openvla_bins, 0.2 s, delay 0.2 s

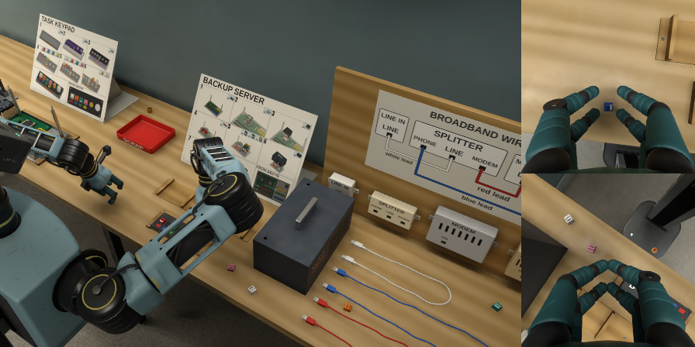R -123 149 1258, 3 93 37, -100 4 -2, 0, tips 19 -6 130, 19 7 131, -19 5 130, -19 -8 130. L -455 49 1444, 17 44 88, 90 30 -33, 23, tips 19 19 131, 19 -20 131, -19 -20 131, -19 20 131. Base. Camera 1872, 0 -73 -69

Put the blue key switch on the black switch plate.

128 128 128 128 128 128 1 128 128 128 128 128 128 128 128 128 128 128 128 128 128 128 128 128 128 53 128 128 128 128 128 128 128 128 128 128 128 128 128 128 128
